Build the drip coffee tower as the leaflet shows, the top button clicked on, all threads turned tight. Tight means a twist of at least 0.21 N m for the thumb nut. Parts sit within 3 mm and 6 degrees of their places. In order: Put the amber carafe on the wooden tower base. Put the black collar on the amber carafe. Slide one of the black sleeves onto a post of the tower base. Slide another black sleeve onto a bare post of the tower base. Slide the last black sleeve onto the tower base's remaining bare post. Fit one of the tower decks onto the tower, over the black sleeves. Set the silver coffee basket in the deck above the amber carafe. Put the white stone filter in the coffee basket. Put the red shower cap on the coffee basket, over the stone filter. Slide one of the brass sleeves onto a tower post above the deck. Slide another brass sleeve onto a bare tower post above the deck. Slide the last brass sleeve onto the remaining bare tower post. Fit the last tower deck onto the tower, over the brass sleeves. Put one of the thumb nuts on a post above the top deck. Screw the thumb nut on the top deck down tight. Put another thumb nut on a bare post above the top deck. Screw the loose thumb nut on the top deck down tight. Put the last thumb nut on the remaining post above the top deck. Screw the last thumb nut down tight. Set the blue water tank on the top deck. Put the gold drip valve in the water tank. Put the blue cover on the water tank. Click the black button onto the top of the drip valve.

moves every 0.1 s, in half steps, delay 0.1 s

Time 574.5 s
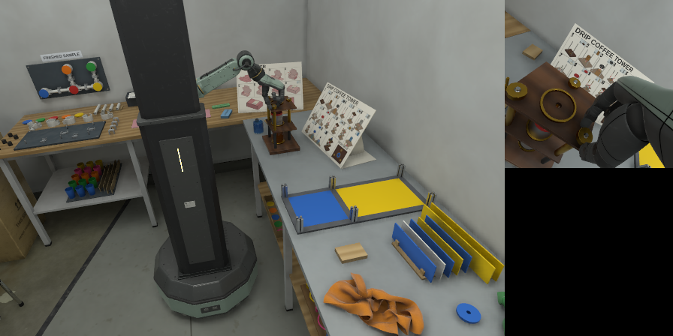C532 R516650631500600500598500519012t512534648i528577650m509554584r487550574e405619610

Rt493503500i507497500
Rt491506500i509494500
Rt492507500i507494500
Rt498507499i502494499
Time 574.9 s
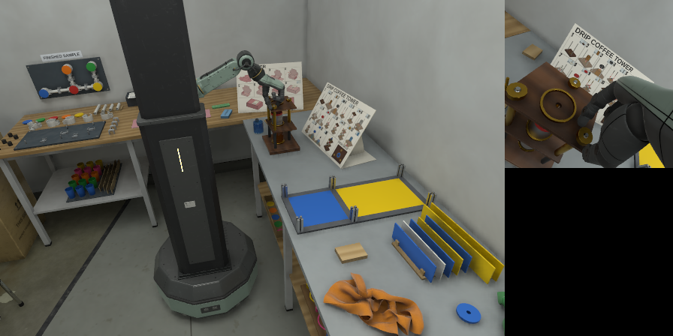C532 R516649631500600500598500519007t503537648i537574651m509554584r487550574e405619610

Rt504508499i496492498
Rt508509499i494490498
Rt508505501i495493499
hold
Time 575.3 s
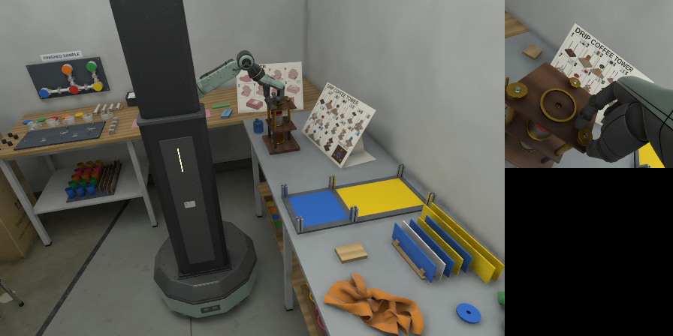C532 R516649631500600500598500519000t503543648i536568650m509554584r487550574e405619610

Rt508505500i497495498
Ri497495498
Rt508505499
Ri497495498
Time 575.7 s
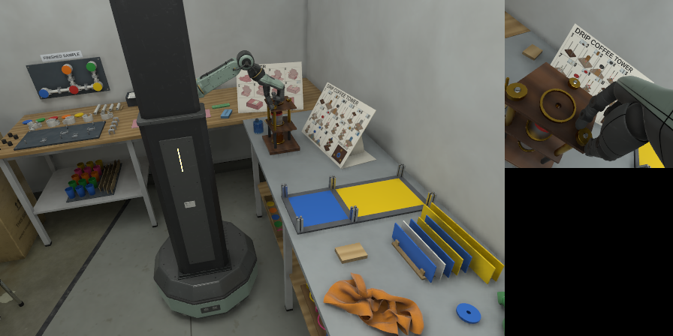C532 R516649631500600500598500519000t505542648i535569650m509554584r487550574e406619610

hold
Ri497494498
Ri497494498
Rt505507499i497493498
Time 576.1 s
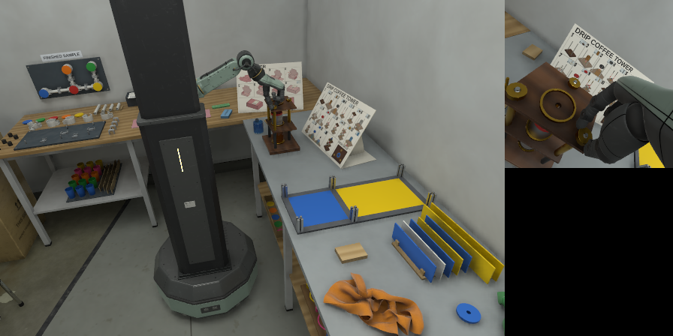C532 R516649631500600500598500519001t506541648i534570650m509554584r487550574e405619610

Rt502503499i499497498
Rt498499500i502502500
Rt498497500i504504500
Rt501495500i501505500
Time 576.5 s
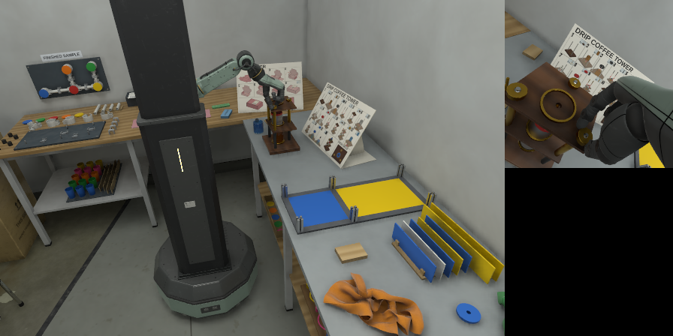C532 R516650631500600500598500519003t504540648i535571650m509554584r487550574e405619610

Rt506493500i494507500
Rt512493500i488506500
Rt513494500i487505500
R500500500t499501500i501500500
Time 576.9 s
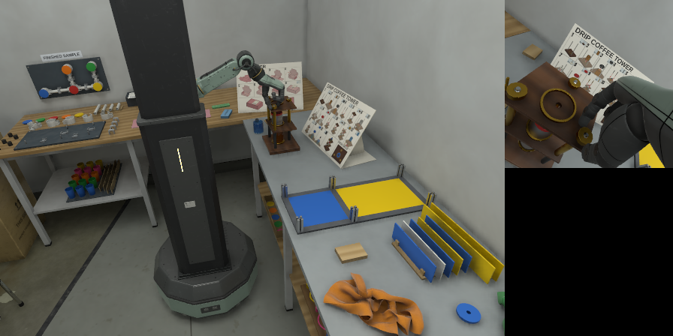C532 R516650631500600500598500519014t513533648i527579650m509554584r487550574e405619610

Rt503500501i496501500m499499505r500499503
Rt504500501i496501500m499499506r500498505
Rt507499500i495501500r500498505
Rt503498500i498502500m500500502
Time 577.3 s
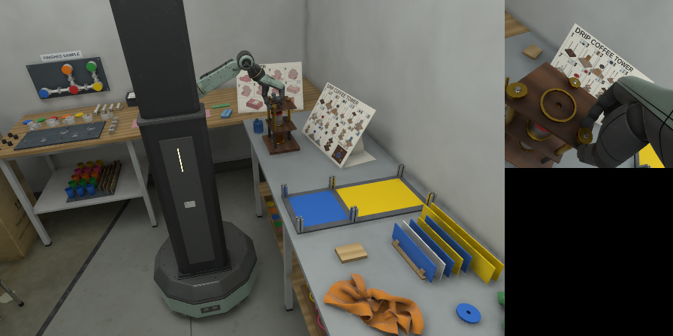C532 R516650631500600500598500519015t518532649i522580650m508552589r487549578e405619610

Ri499502500
Rt500498500
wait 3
R500502500
R500504500499500501500t500502500i500497500
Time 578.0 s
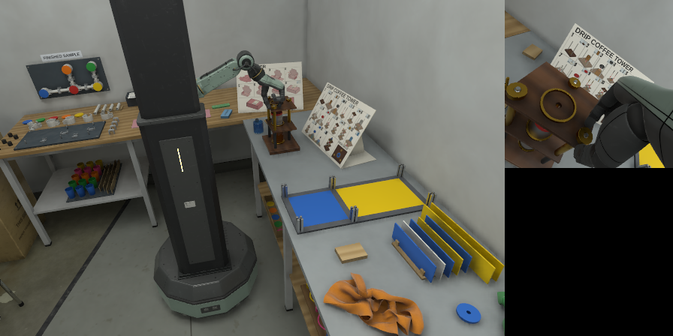C532 R516650631500600500598500519018t519530649i521582650m508552590r487548580e405619610

Rt500505500i500494500
Rt500506500i500493500
Rt500505500i500493500
Rt500499500i501493500
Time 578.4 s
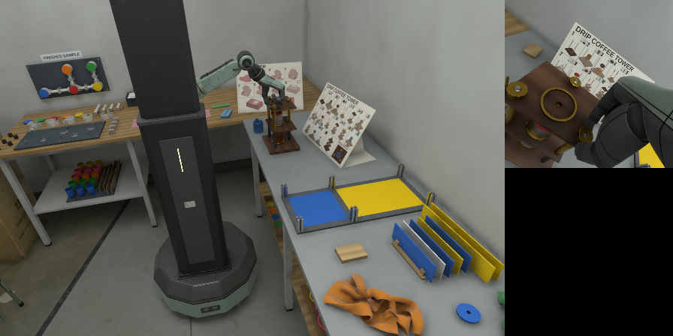C532 R516650631500600500598500519011t519534649i521577651m508552590r487548580e406618610

Rt500506498i501492497m500500499r500500499
Rt502516495i503484494m500500496r500500497
Rt502525492i504476491r500500496
R497500500m500500496
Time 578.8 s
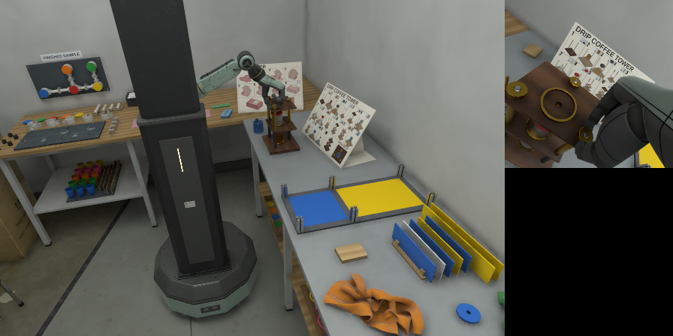C532 R516650631500600500598500519009t520536648i521575650m508553587r487548577e406619610

R497500500500508500500m500500496r500500496
R499500501500518500500i504476491m500500496
R500500500500524500500t503523493m500500496r500500497
R499500499500530500500m500500496r500501497
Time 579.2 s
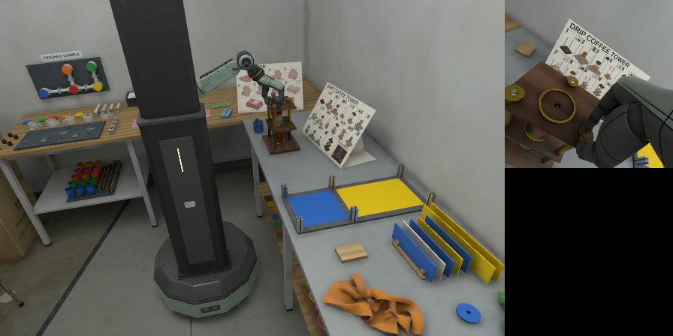C532 R516650632500600500600500507009t518536648i521574650m508553582r487548573e405619610

R499500499500532500500
R499500499500532500500t505523493m500500497r500501497
R499500499499532501500m500500497r500501497
R497500500499532501500
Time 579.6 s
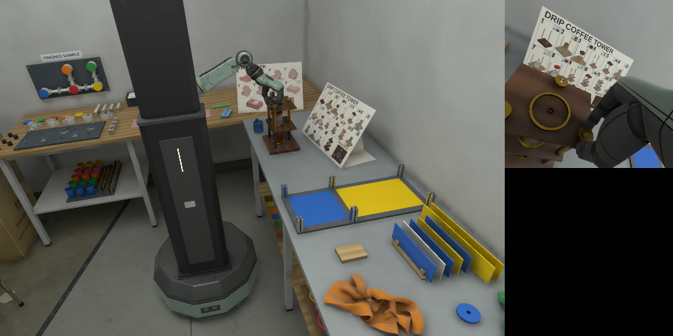C532 R516650631500600500599500483009t519536648i521575650m508553578r487550569e406619610

R499500501500530500500m500501498r500501498
R500500500500528500500
R497500500499526501500
R499500501499524501500
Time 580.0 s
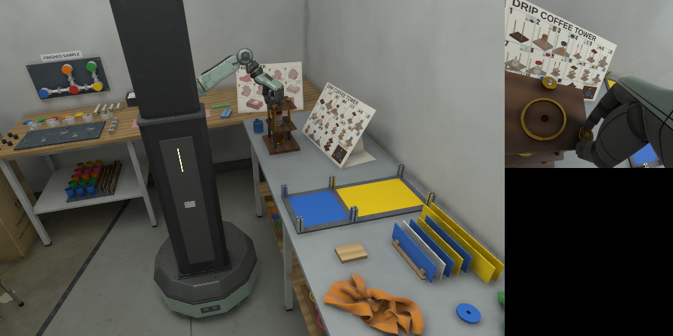C532 R515650631500600500592500462009t519536648i521575650m508554576r487551568e408618611

R500500500500520500500
R499500499500516500500
hold
R499500501
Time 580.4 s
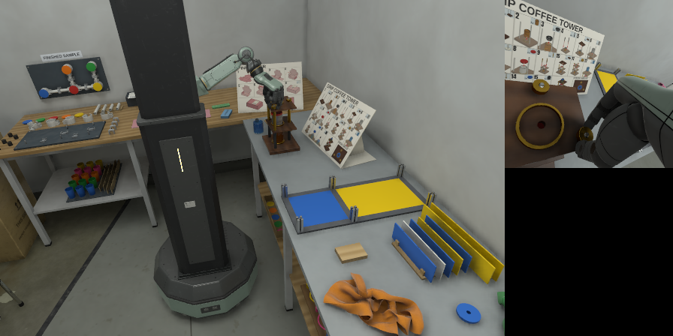C532 R515650631500600500587500451009t519536648i521575650m508554576r487551568e410618612

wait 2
Rt502514496i502485495r500501500
Rt500502499i500497499r500501500
Rt500499500i500501500r500499500
Rr500499500
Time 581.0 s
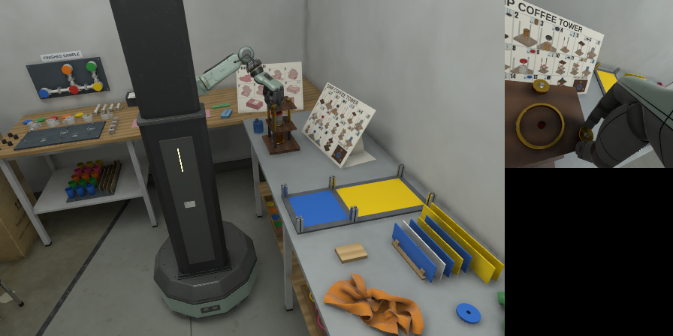C532 R515650631500600500587500451012t519535648i521577650m508554576r487550568e410618612

Rt500499500
Ri500500499
Rt500496500i499503500
Rt501495500i499506499m500501504r500499505
Rt501496500i499506500m500498508r500499506
Ri499505500m500499505r500500508
R501500499500496500500i500501500m500499508r500499507
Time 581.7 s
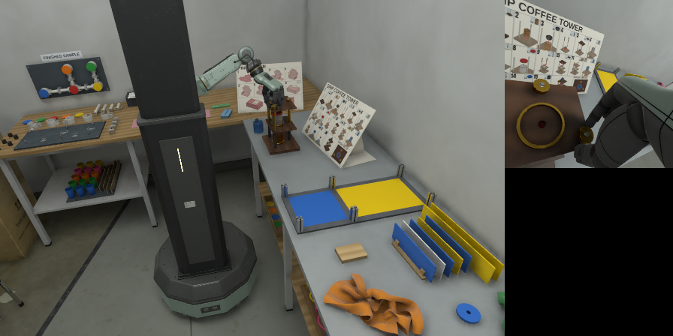C532 R515650631500600500587500451019t519530648i520583650m508553582r487549573e410618612

R500500500500482500500i500499500m500500507
R500500500500464500500i500498500r500499503
R499500499500448500500
R499500499500440500500t500501500i500498500r500500501
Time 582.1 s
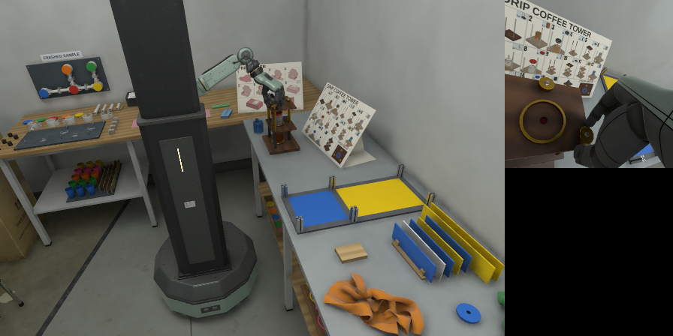C532 R515650631500600500595500469019t519529648i520583650m508552589r487548579e407618611

R500500500500438500500
R501500501501438499500i500499500
R501500501501456499500
R500500500500482500500
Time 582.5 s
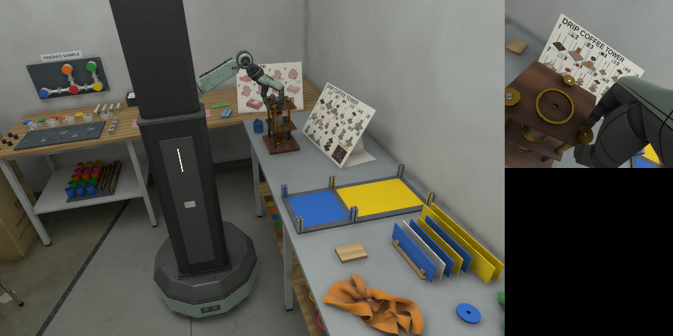C532 R515650631500600500599500514018t520530648i520582650m508552589r487548579e405619610

R499500499500496500500
Rt500499500
Rt500502500i500496500
Rt500504500i501495500
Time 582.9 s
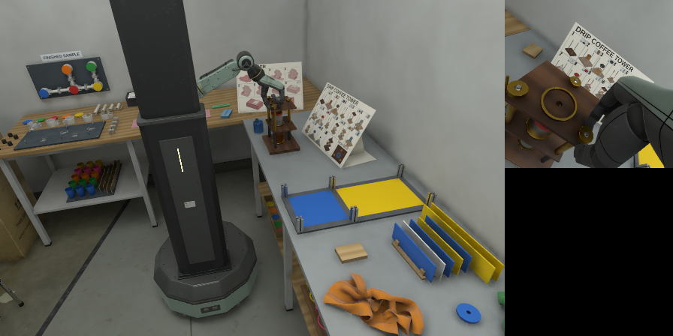C532 R515650631500600500598500519018t520530648i520582650m508552589r487548579e405619610

hold
Rt500504500i501495500
Rt500503500i500495500
Rt500503500i499500500
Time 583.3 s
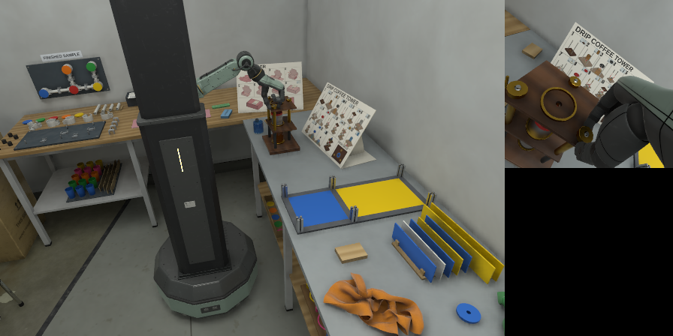C532 R515650631500600500598500519012t520534648i521578650m508552589r487548579e405619610

Rt500504499i500494498
R500500500t501513496i502485495m500500497r500501497
Rt502521493i504477492m500500496r500500496
Rt502521493i504476492
R499500501500506500500t502522493m500500496r500500497
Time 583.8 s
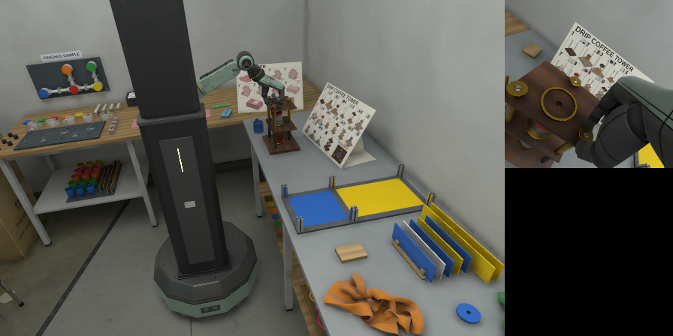C532 R516650631500600500598500519009t519536648i521575650m508553586r487549576e405619610

R499500501500514500500m500500496r500500497
R499500499500524500500t503522493m500500496r500500497
R499500499500530500500m500500496r500501497
R499500501500532500500m500500496r500501497
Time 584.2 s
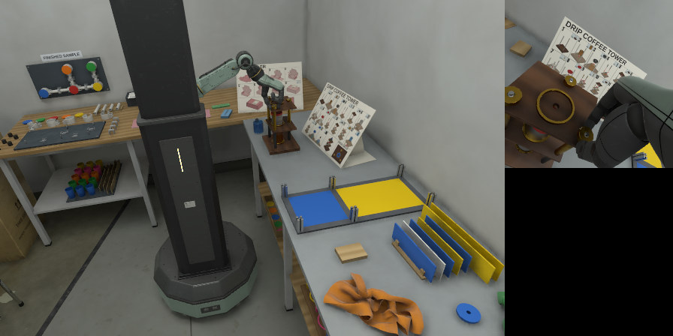C532 R515650631500600500600500502009t519536648i521575650m508553581r487549572e405619610

R500500500500532500500
R499500499500532500500m500500497r500501497
R497500500499532501500
R499500501499530501500m500501498r500501498
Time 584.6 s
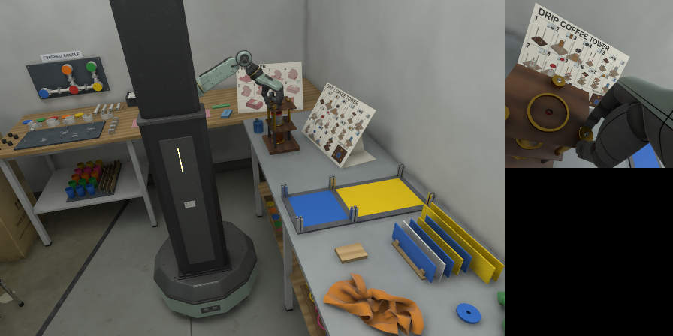C532 R515650631500600500598500478009t519537648i521575650m508553577r487550569e406619610

R500500500500528500500
R499500499500526500500
R499500499499524501500
R499500501500520503500
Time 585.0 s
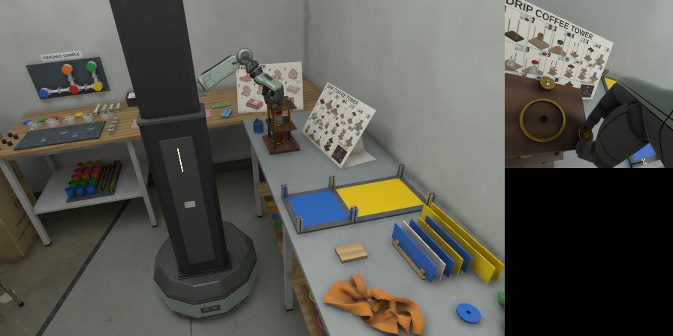C532 R515650631500600500591499459009t519536648i521575650m508554576r487551568e408618612

R499500501501516501500
R499500499500510500500
hold
hold
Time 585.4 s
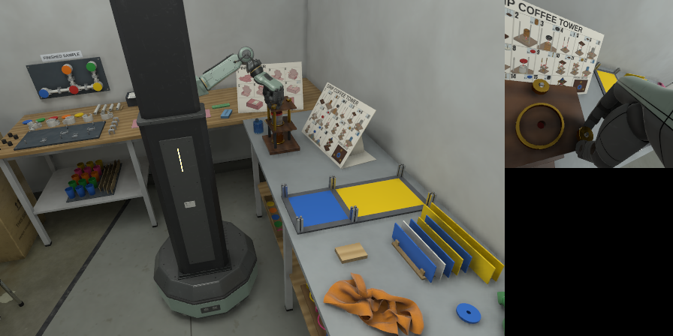C532 R515650631500600500587500451009t519536648i521575650m508554576r487551568e410618612

Rt502516496i502484495r500501500
Rt501505499i501495499r500501500
Rt500499500i500501500r500499500
Rr500499500
Rt500499500i500501500
R500500500
Rt500497500i500503500
Rt500496500i499504500
hold
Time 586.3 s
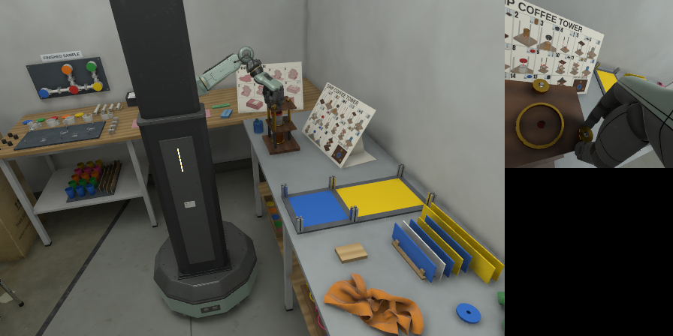C532 R515650631500600500587500451014t519533648i521579650m508554576r487551568e410618612

Rt500499500i499503500
R500500500500498500500
R500500500500484500500
R500500500500468500500
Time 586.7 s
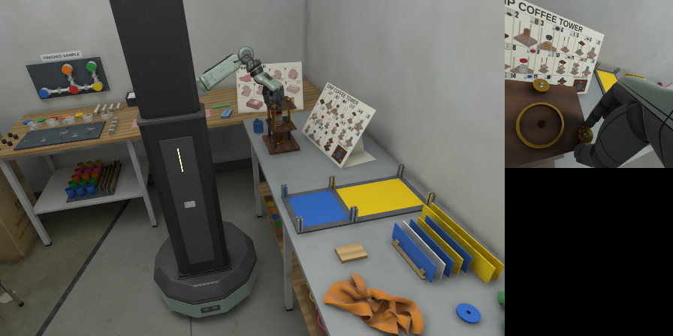C532 R515650631500600500588500453018t519531648i520582650m508554576r487551568e409618612

R500500500500452500500i500499500
R500500500500440500500
R500500500500438500500
R500500500501438499500m500499502r500500502
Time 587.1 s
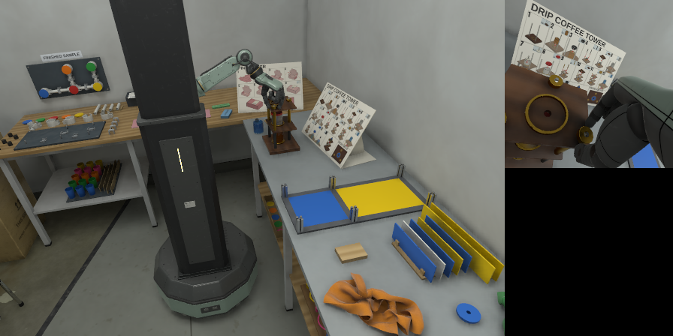C532 R515650631500600499600500490018t519531648i520582650m508554576r487551568e405619610

R500500500501450499500m500499503
R500500500501476499500r500499503
R500500500i500501500m500499506r500498505
Rt500499500m500500506r500499506
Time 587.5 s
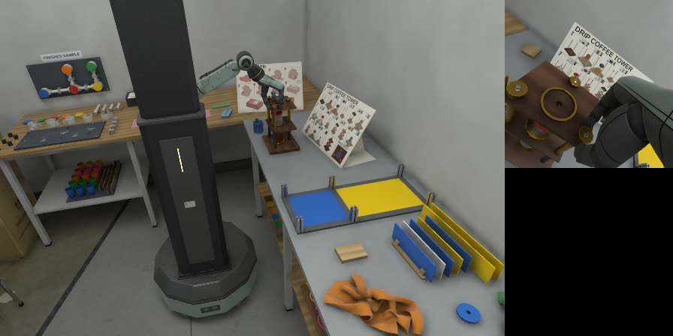C532 R515650631501600500598499519017t519531648i520581650m508553579r487550571e405619610

Rt500502500i500496500m499500510r500499508
Rt500504500i500495500
Ri500494500
Rt500504500i501494500
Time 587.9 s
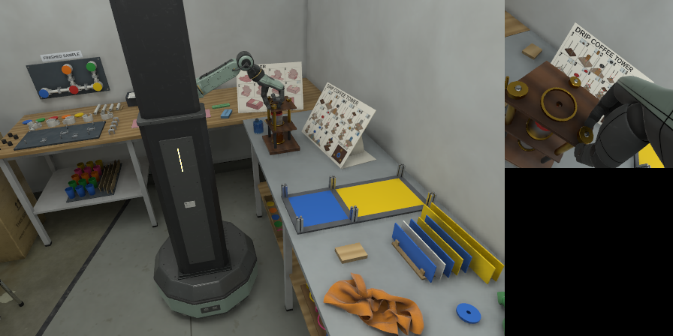C532 R515650631501600500598499518013t519533648i520579650m508552589r487548579e405619610

Rt500503500i500499499
Rt501506499i502492498m500500499r500500499
Rt502515496i503483495m500500496r500500497
Rt502523493i504475492r500500496
R500500500499504501500t502522493m500500496
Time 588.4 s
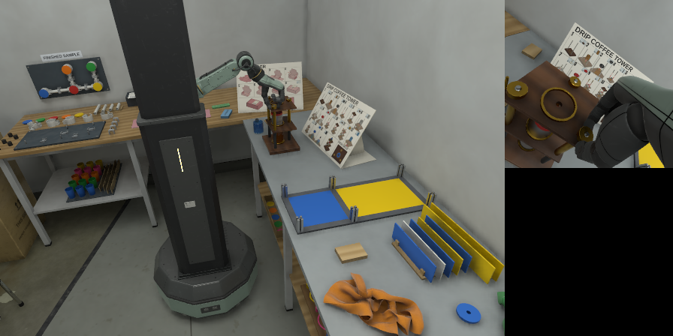C532 R515650631501600500598499518009t519536648i521576650m508553587r487548577e405619610

R500500500499512501500t502523492i503476491m500500496r500500497
R497500500500522500500r500500497
R497500500500528500500t503523493i504477492m500500496r500500497
R499500499500532500500m500500496r500501497
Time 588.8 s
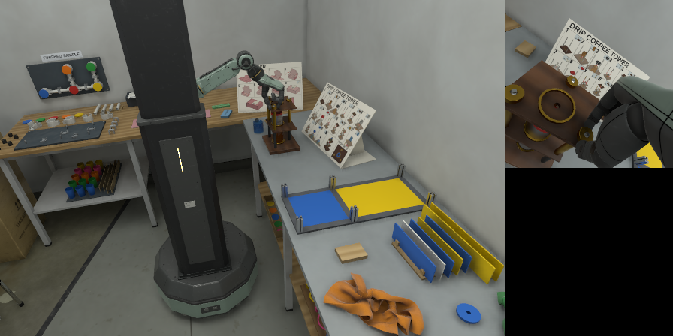C532 R515650631500600500600500507009t519536648i521575650m508553583r487548573e405619610

R499500499500534500500r500501497
R499500499500532500500m500500497r500501497
R499500501500532500500m500500497r500501497
R500500500499530501500
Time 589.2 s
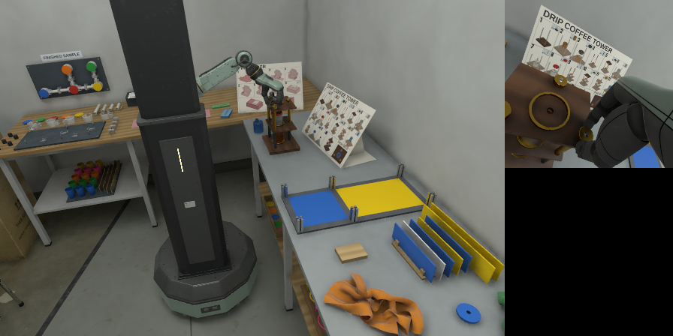C532 R515650631500600500598500482009t519536648i522576650m508553578r487550570e406619610

R500500500499528501500t504523492m500501498r500501498
R499500499500526500500
R497500500500524500500
R499500501499522501500
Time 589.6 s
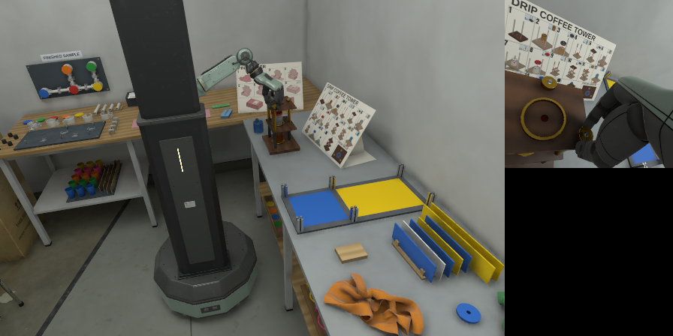C532 R515650631501600500592499462009t520536648i522576650m508554576r487551567e408618611

R500500500500518503500
R500500500501512501500
hold
hold
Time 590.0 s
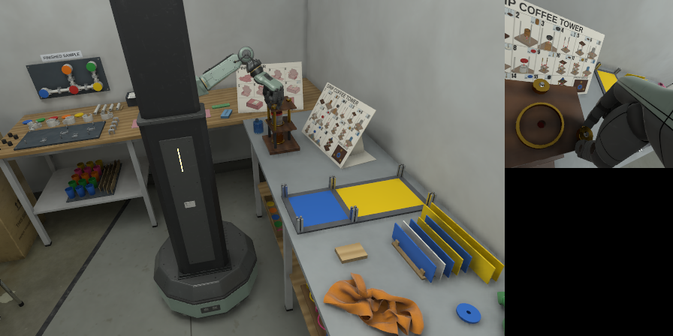C532 R515650631500600500587500451009t520537648i522576650m508554576r487551567e410618612

hold
Rt502513497i501486496
Rt500501500i500499500
Rt500499500i500501500
hold
Rt500500499i500501500
Rt500499500
Rt500496500i500504500
Rt500495500i499506499m500499506r500498505
